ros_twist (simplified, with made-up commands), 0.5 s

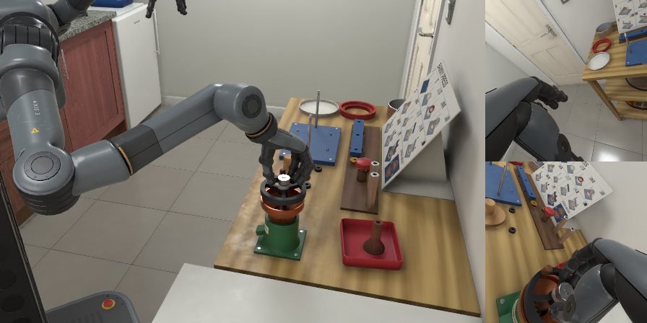R 492 -478 182, 0 -1 -100, 100 -5 1, 35, tips 17 21 124, 26 72 125, 6 73 124, -15 72 121. L 525 303 375, 0 0 -100, -100 0 0, 96, tips 17 13 122, 29 -106 123, 6 -107 125, -18 -107 121. Camera 27 -1182 705, 40 77 -50, 88 -47 -1

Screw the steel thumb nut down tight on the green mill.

right_twist: {linear: {x: 0.001, y: 0.001, z: 0.001}, angular: {x: 0.01, y: -0.01, z: 0.48}}
right_gripper: {position: 0.019}
right_thumb: {thumb_x: 0.000, thumb_y: 0.010, thumb_z: 0.000}
right_index: {index_x: -0.001, index_y: -0.014, index_z: 0.000}
right_middle: {middle_x: 0.000, middle_y: -0.011, middle_z: 0.000}
right_ring: {ring_x: 0.002, ring_y: -0.017, ring_z: -0.002}
left_twist: {linear: {x: 0.000, y: 0.001, z: 0.000}, angular: {x: 0.00, y: 0.00, z: 0.00}}
left_gripper: {position: 0.096}
left_thumb: {thumb_x: 0.000, thumb_y: 0.000, thumb_z: 0.000}
left_index: {index_x: 0.000, index_y: 0.000, index_z: 0.000}
left_middle: {middle_x: 0.000, middle_y: 0.000, middle_z: 0.000}
left_ring: {ring_x: 0.000, ring_y: 0.000, ring_z: 0.000}
